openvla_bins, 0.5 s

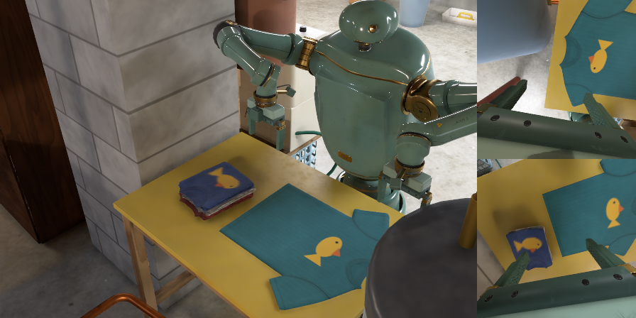R 82 -64 1526, 3 82 58, 65 42 -63, 110. L 421 127 1315, 3 82 57, -66 -42 63, 110. Base. Camera 1098, -3 -82 -58

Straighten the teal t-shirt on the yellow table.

131 134 135 129 143 139 241 127 133 135 129 143 138 241 128 128 128
